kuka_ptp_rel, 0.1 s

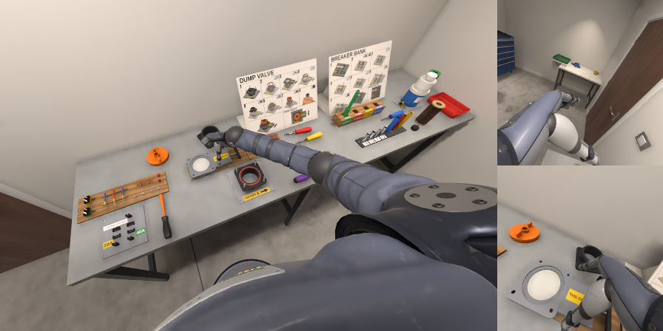R joints 40 20 -56 68 29 -43 48, 637 -80 941, 0 29 -96, 100 2 1, 96, tips 15 -12 123, 23 102 126, 7 106 125, -10 40 66, -22 39 60. L joints -2 139 22 138 -97 103 14, 397 404 1463, 74 40 -54, 48 -88 0, 96, tips 15 12 123, 21 -106 124, 4 -106 125, -13 -107 122, -28 -104 102. Torso joints 918. Base. Head -22 57. Camera 114 -27 1615, 50 -21 -84, -38 -92 0

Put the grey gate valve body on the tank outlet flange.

R: PTP_REL {A1 -0.06, A2 0.09, A3 0.02, A4 0.20, A5 -0.06, A6 -0.05, A7 0.08}
L: PTP_REL {A1 0.11, A2 0.00, A3 0.05, A4 0.10, A5 0.09, A6 0.06, A7 0.03}
